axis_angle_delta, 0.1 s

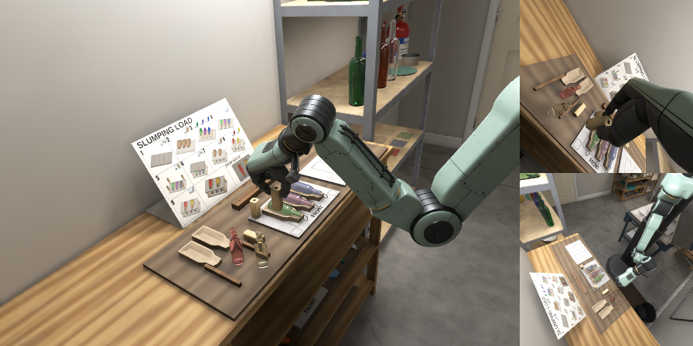R 598 144 212, 2 -33 -94, 100 2 1, 9, tips 20 36 148, 21 73 150, 8 54 76, -14 51 67. Base. Camera 219 786 697, 47 -72 -50, -86 -49 -10

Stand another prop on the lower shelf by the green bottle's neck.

position: -0.5 -5.1 -3.2; rotation: -0.11 0.12 -0.99 6.1; gripper: 0.0; thumb: 0.1 1.2 -0.3; index: 0.2 -1.2 -0.4; middle: 0.0 -0.1 0.1; ring: 0.0 0.0 0.0
base: 0.0 0.0 0.0
